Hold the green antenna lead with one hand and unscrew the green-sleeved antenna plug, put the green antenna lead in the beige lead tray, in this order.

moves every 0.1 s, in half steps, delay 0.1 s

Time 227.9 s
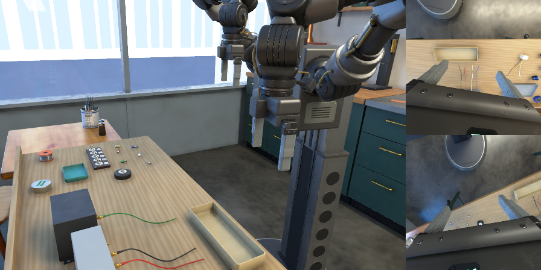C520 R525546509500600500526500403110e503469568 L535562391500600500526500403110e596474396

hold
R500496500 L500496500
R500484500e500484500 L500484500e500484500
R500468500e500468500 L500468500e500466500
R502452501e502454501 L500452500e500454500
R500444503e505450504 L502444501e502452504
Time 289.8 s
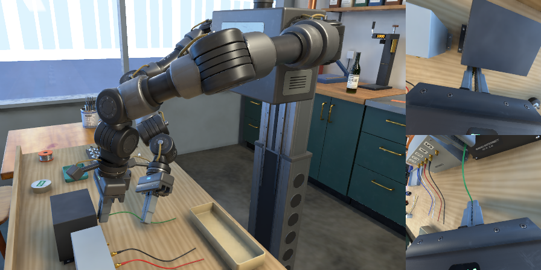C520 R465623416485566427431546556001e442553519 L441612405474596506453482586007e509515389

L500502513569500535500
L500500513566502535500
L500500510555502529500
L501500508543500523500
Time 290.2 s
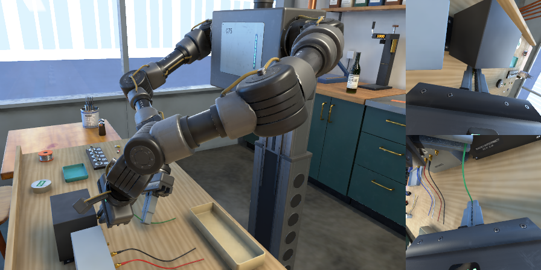C520 R465623416485566427431546556001e442553519 L441612406451574547465434566007e530528375

L502500507523500512500
L502502507506500502510
L502502507486502492508
L502504507470502483500
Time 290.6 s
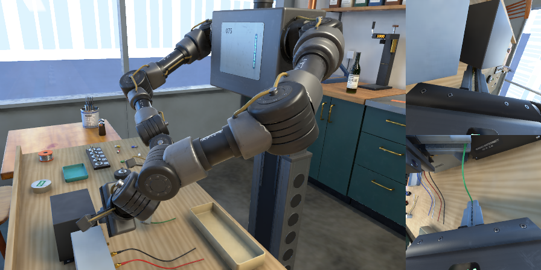C520 R465623416485566427431546556001e442553519 L441612406446563556469424557011e535536374

L499500502454500475500e447432510
L501502498440500467500
L500500497432500464500
L501500496431500463500
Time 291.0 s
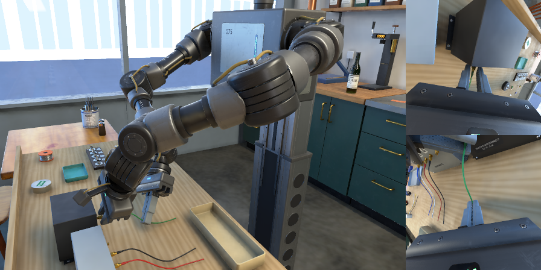C520 R465623416485566427431546556001e442553519 L441612406464590524456461581015e521521379

L501502496431500463500
L500500493432500464500
L501498496443500469500
L500496497455498476485
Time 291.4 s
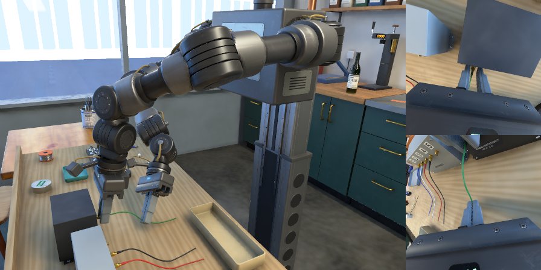C520 R465623416485566427431546556001e442553519 L441613405485598486453506588015e504514394

L501498498475498486500
L503500500494500495500
L501502506515500506500
L500502507531500516500
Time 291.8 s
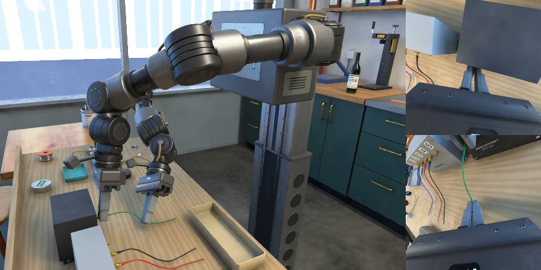C520 R465623416485566427431546556001e442553519 L442612404491596474453519586007e497514405

L498504509548500526500
L500502510561500531500
L499502512569500535500e608538394
L499502512571500536500
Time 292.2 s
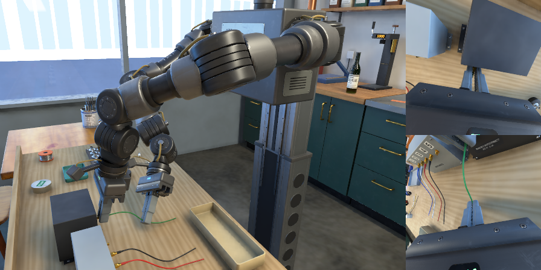C520 R465623416485566427431546556001e442553519 L441612405474596506453482586007e509515389

L499500512568500536500
L500500510565500534500
L500498510555500529500
L501498508542500521500
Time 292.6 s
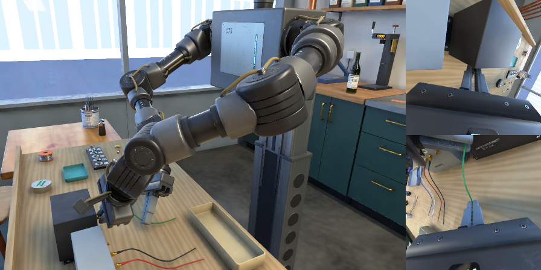C520 R465623416485566427431546556001e442553519 L441612406451574547464434566007e530528375

L502500507523500512500
L502500507508502503510
L502502507488502493508
L502504507470500483500
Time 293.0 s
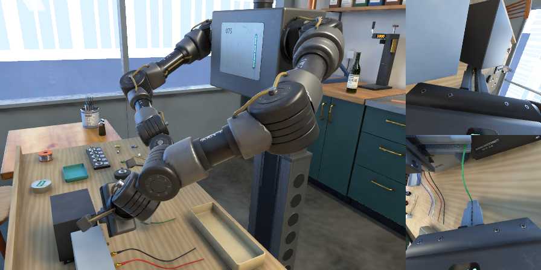C520 R465623416485566427431546556001e442553519 L441612406446563556470424557013e535536374

L500502500452500474500
L500504497440500467500
L501502496432500464500
L501502496432500461500e389428577
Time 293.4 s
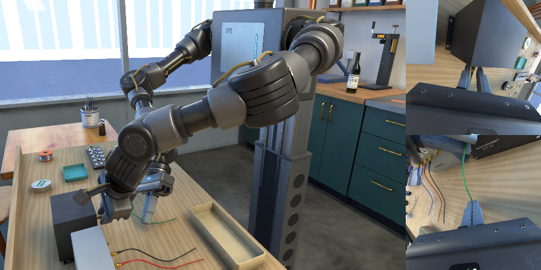C520 R465623416485566427431546556001e442553519 L441612407460587530458454578015e526525376

L501500496429500461500
L500498493431500463500
L501498496441500468500
L501498496455498476485
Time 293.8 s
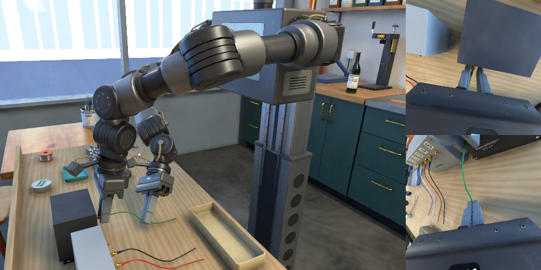C520 R465623416485566427431546556001e442553519 L441612405487597482453510588015e500513400

L504500498475498486500
hold
L499502504514500505500
L500502507531500516500
